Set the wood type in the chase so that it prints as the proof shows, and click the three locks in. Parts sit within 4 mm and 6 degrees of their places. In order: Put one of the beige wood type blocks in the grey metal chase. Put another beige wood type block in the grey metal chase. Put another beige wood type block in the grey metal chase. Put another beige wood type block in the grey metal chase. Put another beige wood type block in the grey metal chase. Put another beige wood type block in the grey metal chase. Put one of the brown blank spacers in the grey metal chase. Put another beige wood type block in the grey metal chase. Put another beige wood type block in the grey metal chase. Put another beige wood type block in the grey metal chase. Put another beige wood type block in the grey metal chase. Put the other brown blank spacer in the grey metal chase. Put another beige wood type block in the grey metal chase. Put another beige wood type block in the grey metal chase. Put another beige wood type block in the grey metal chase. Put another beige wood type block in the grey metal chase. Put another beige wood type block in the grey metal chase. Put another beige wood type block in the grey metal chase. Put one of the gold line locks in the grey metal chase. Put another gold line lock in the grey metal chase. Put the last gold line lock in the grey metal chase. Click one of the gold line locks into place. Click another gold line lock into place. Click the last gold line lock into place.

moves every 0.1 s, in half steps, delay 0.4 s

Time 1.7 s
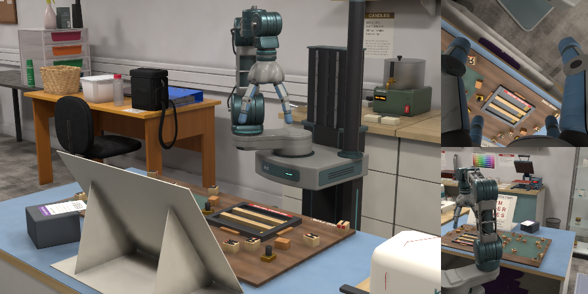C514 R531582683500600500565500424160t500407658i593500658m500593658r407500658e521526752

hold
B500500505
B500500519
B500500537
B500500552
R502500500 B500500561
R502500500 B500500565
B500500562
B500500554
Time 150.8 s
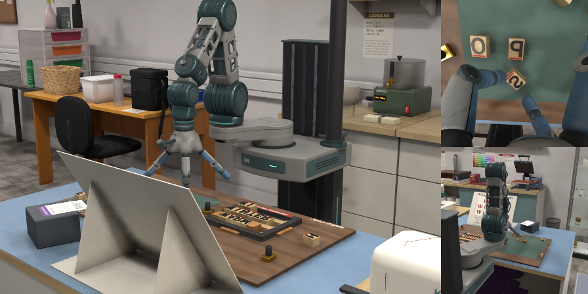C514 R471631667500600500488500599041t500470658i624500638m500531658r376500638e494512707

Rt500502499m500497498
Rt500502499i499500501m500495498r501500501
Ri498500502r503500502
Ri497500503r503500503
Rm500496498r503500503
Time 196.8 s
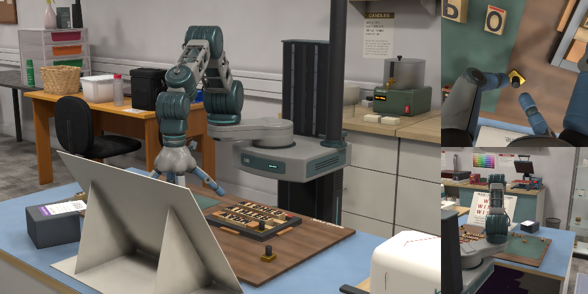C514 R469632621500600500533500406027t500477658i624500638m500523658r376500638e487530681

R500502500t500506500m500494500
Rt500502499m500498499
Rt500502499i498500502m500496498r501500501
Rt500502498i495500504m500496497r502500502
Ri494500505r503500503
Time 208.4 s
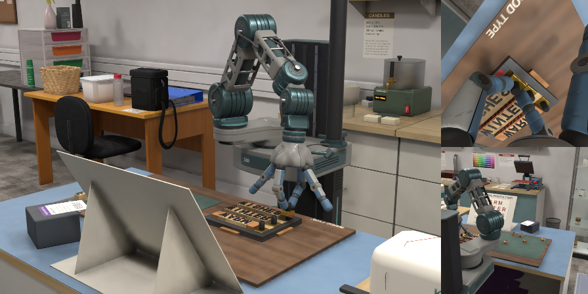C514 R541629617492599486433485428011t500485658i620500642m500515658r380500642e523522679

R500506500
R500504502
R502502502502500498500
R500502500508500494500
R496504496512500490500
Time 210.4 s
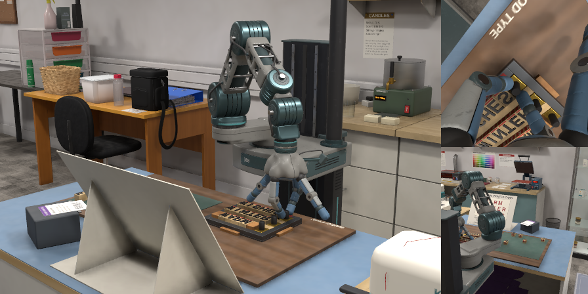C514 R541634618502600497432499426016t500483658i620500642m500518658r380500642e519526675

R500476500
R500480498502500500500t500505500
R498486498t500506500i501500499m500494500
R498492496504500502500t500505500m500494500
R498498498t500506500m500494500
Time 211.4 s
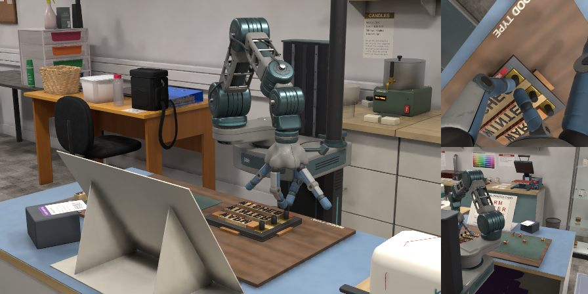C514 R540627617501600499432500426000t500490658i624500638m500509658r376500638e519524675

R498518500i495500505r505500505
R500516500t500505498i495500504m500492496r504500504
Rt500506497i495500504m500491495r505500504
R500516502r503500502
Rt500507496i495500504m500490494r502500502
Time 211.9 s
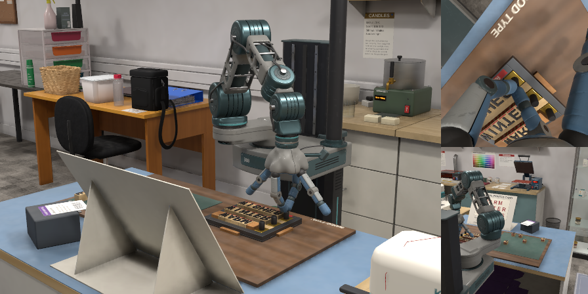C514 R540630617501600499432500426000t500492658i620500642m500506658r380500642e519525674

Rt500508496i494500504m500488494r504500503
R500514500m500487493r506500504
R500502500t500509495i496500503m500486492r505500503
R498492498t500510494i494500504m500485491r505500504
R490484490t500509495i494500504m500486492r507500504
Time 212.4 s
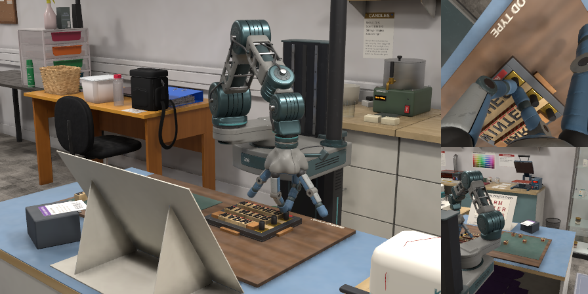C514 R540631617501600499432500426000t500492657i613500647m500507657r384500645e519526674

R481482477t500505497i499500501m500491495r505500503
R469490467t500506497i501500499m500490494r499500499
R465498461t500507497i502500498m500488494r501500500
R471504467t500508496i503500498m500487493
R481510477t500509495i498500501m500486492r504500502
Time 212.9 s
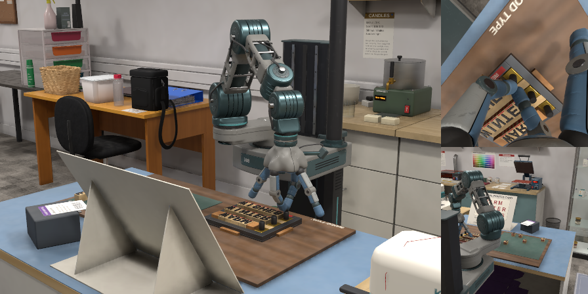C514 R538628615500600500432500426000t500493657i606500652m500507658r394500652e518525673

R490516490t500510495i495500503m500485491r504500502
R496518496t500504498i493500504m500493496r507500504
R500516500t500502498i497500501m500495497r502500501
R500518502t500504498i502500498m500493496r495500498
Rt500505497i505500497m500492495r492500495
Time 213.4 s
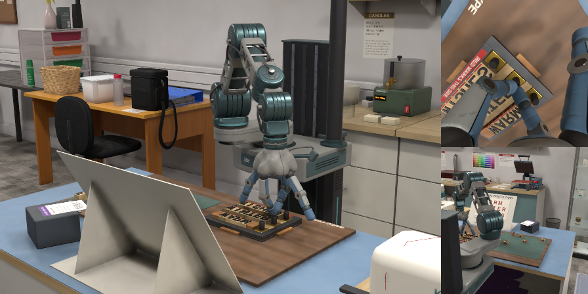C514 R532630608501600500432500426000t500493657i607500651m500506658r396500652e516528668

Rt500506498i506500497m500491496r492500496
Ri505500497r495500497
Rr497500498
R500514500r497500498
R500504500i501500499r498500499
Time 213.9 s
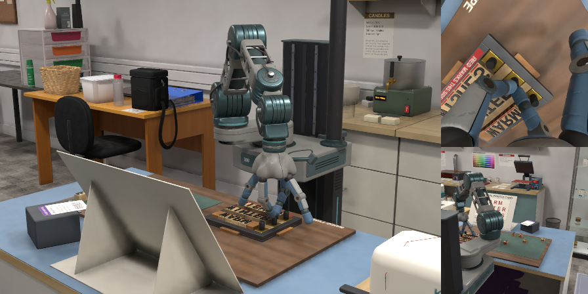C514 R532631608501600499432500426000t500492657i608500650m500507657r392500651e517529668

R498492500r500500499
R490486490r498500498
R479482479t500506496m500490494r498500498
R469490467t500507496i499500501m500489494r502500501
R465498461t500508496i497500502m500487493r505500504
R471506467t500509495i495500503m500486492r506500504
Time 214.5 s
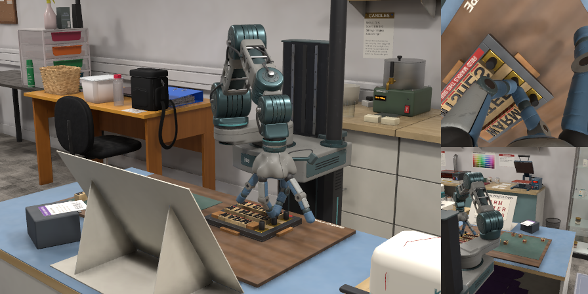C514 R531630607500600500432500426000t500492658i611500648m500507658r389500648e516528668

R481510477t500510495i494500504m500485491r507500504
R490514490t500510494i494500504m500484490r504500502
R496518496t500505498i492500504m500492496r508500504
R500518500t500502498i496500502m500495497r504500502
R500518502t500504498i503500498m500493496r498500499
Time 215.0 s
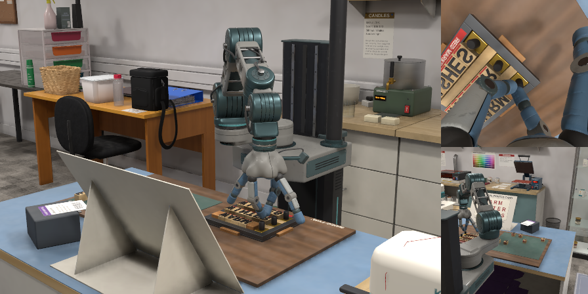C514 R524629599501600500432501426000t500493657i608500650m500506658r392500650e514531663

Rt500506497i508500496m500492495r493500496
Ri508500495m500491496r492500496
Ri506500496r494500497
Rr497500498
R500514500i503500498r498500498
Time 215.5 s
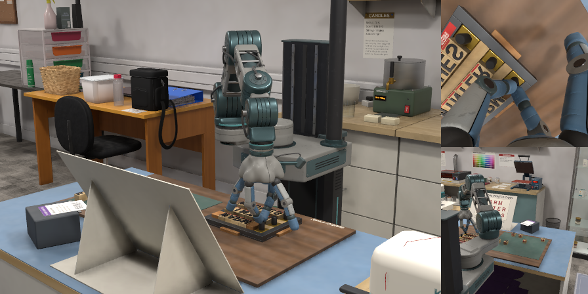C514 R523631598501600499432500426000t500492657i603500653m500506657r397500653e514532662

R500502500i504500498r496500497
R502484502i504500498m500492496
R502452502t500492501i505500497m500507500r495500496
R500424506t500473503i508500494m500533502r492500494e495476526
R499412522t500457501i509500493m500546501r490500492e491470542
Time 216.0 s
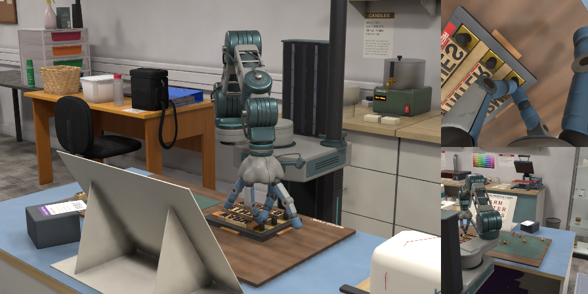C514 R523630598500600499432500426000t500492658i611500648m500506658r389500649e514532662

R499410542t500459499m500544499
R500416570i505500496m500528497
R500430590t500488498
R499454596
R500474590
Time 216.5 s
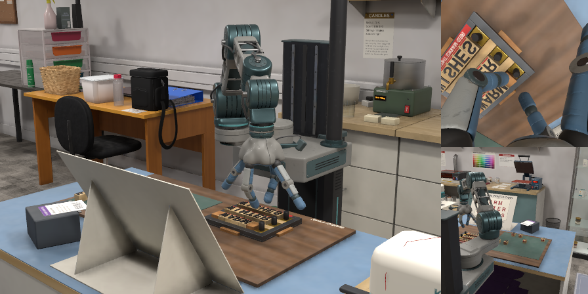C514 R523615601500600499433500426061t500459660i621500641m500539660r379500641e512525671

R500490568
R501498544
R499502520
R500502506
hold
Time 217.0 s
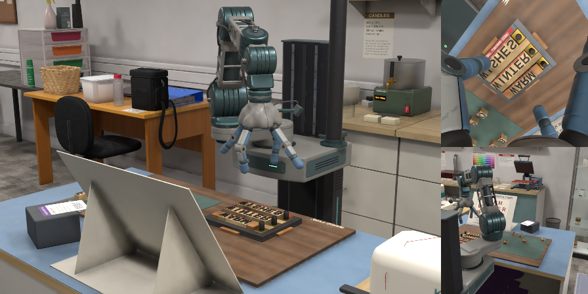C514 R523601623500600499432499426099t500441657i624500638m500559657r376500638e508515693

hold
hold
hold
hold
hold
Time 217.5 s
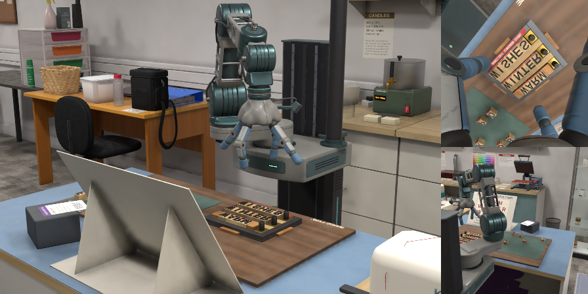C514 R523601627500600500432500426100t500441657i624500638m500559657r376500638e508514695

hold
hold
hold
hold
hold
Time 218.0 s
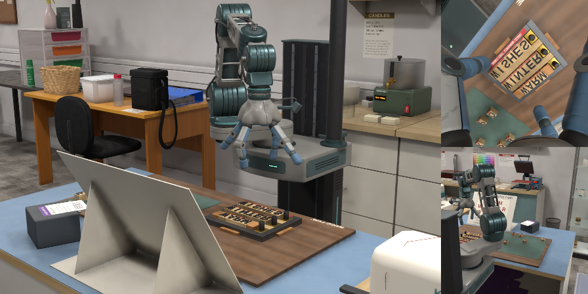C514 R523601627500600500432500426100t500441657i624500638m500559657r376500638e508514695

hold
hold
hold
hold
hold
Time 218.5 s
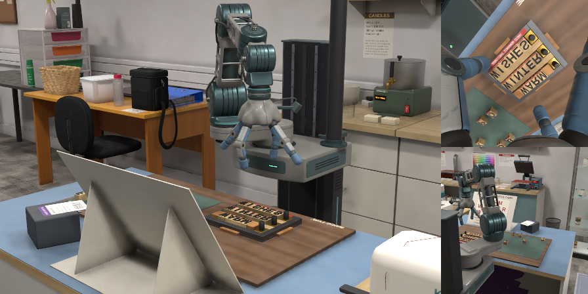C514 R523601627500600500432500426100t500441657i624500638m500559657r376500638e508514695

done
